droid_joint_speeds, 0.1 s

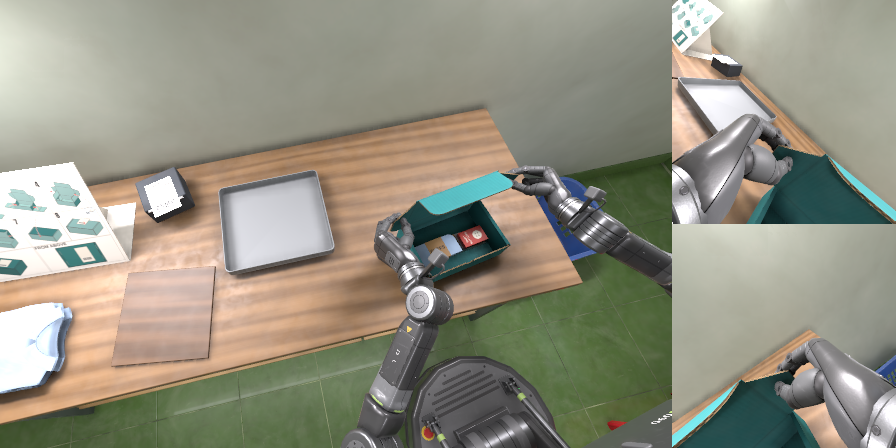R joints 37 36 -38 115 0 -61 125, 594 -152 181, 68 62 -38, 67 -74 0, 0, tips 15 40 123, 24 52 125, 7 56 126, -9 41 57, -22 41 52. L joints 38 36 -38 114 1 -60 124, 597 146 180, 67 -64 -38, -69 -72 0, 0, tips 14 -41 123, 23 -53 124, 6 -57 126, -10 -41 57, -21 -40 52. Torso joints 259. Base. Camera 317 406 910, 41 -15 -90, -39 -92 -3

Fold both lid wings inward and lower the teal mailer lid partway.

[-0.03, -0.54, -0.19, 0.09, -0.76, -0.78, 0.15, 1.00, 0.000, 0.000, 0.000, 0.000, 0.000, 0.000, 0.000, 0.000, 0.000, 0.000, 0.000, 0.000, 0.000, 0.000, 0.000, -0.05, -0.56, -0.18, 0.11, -0.83, -0.85, 0.17, 1.00, 0.003, 0.018, 0.006, 0.000, 0.000, 0.000, 0.002, 0.009, -0.006, 0.001, -0.010, -0.008, 0.000, 0.000, 0.000, 0.000, 0.000, 0.000, 0.00]
